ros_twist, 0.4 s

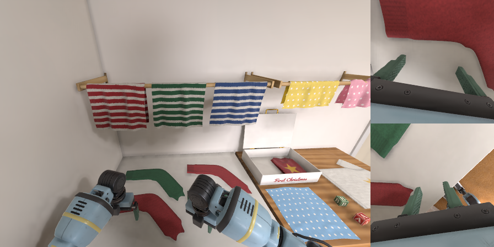R 491 -67 206, 10 -7 -99, -52 -85 1, 46. L 549 267 160, 0 0 -100, 0 -100 0, 110. Base. Head 0 25. Camera 164 0 780, 91 0 -42, 0 -100 0

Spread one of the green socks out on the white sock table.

right_twist: {linear: {x: -0.047, y: 0.167, z: -0.035}, angular: {x: -0.04, y: -0.10, z: -0.49}}
right_gripper: {position: 0.046}
left_twist: {linear: {x: 0.000, y: 0.000, z: 0.000}, angular: {x: 0.00, y: 0.00, z: 0.00}}
left_gripper: {position: 0.110}
cmd_vel: {linear: {x: 0.000, y: 0.000}, angular: {z: 0.000}}
head: {pan: 0.00, tilt: 0.00}
